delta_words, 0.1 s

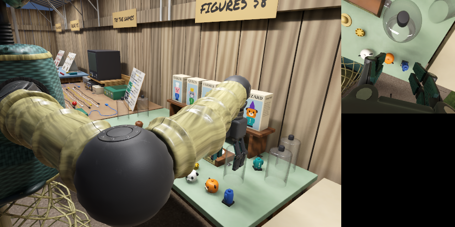R 192 371 649, -1 100 1, 68 1 -73, 70. Base. Camera 505, 1 32 95, 100 -2 0

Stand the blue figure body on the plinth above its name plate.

R right 5 down 36 near 35 ccw 6 B500500500
